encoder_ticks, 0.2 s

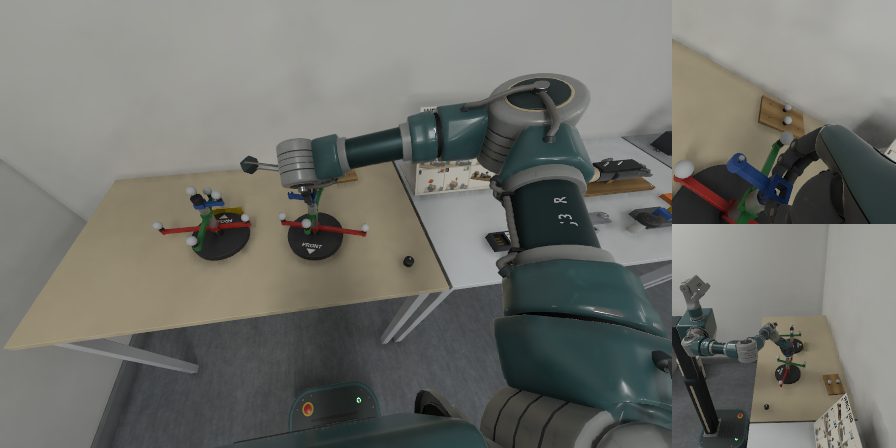R joints 101 25 -109 106 -125 79 -77, 570 -6 194, 5 0 -100, 97 -25 5, 20, tips 16 28 124, 24 64 125, 6 63 125, -10 43 56, -22 42 51. Torso joints 796. Base. Head -8 52. Camera 129 -13 631, 61 -8 -79, -14 -99 0
3199,2331,809,3258,626,2949,1177,20,16,28,124,24,64,125,6,63,125,-10,43,56,-22,42,51,796,0,0,2048,1957,2639

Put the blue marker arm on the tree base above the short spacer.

3195,2330,807,3256,621,2946,1180,5,16,54,116,22,53,122,6,50,120,-10,43,56,-21,41,52,796,0,0,2048,1958,2639
